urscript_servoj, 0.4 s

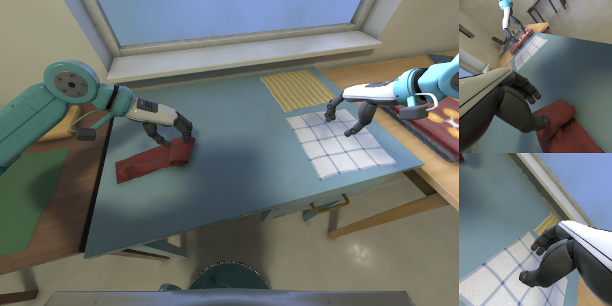R joints 69 70 -40 121 75 -74 20, 517 -295 904, 0 -1 -100, 91 42 -1, 46, tips 15 17 124, 21 77 125, 4 78 125. L joints 70 52 -48 114 93 -70 -27, 491 149 868, 4 -11 -99, -20 97 -11, 36, tips 15 -21 124, 21 -72 125, 4 -73 125. Torso joints 169. Base. Head 0 54. Camera 204 0 1210, 58 0 -81, 0 -100 0
servoj([1.2009, 1.2254, -0.7033, 2.1109, 1.3054, -1.2945, 0.3485]) # right
rq_move(134) # right
set_thumb([0.015, 0.017, 0.124]) # right
set_index([0.021, 0.077, 0.125]) # right
set_middle([0.004, 0.078, 0.125]) # right
servoj([1.2194, 0.9062, -0.8347, 1.9894, 1.6313, -1.2226, -0.4725]) # left
rq_move(158) # left
set_thumb([0.015, -0.021, 0.124]) # left
set_index([0.021, -0.072, 0.125]) # left
set_middle([0.004, -0.073, 0.125]) # left
set_torso([0.169])
set_base([0.000, 0.000, 0.0000])
set_head([-0.0007, 0.9487])

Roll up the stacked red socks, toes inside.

servoj([1.2002, 1.2261, -0.7029, 2.1106, 1.3066, -1.2929, 0.3478]) # right
rq_move(133) # right
set_thumb([0.015, 0.016, 0.124]) # right
servoj([1.3949, 0.7115, -0.9850, 1.8860, 1.5270, -1.4724, -0.4364]) # left
set_thumb([0.015, -0.022, 0.124]) # left
set_middle([0.004, -0.072, 0.125]) # left
set_base([0.000, 0.000, 0.0001])
set_head([0.0015, 0.9478])
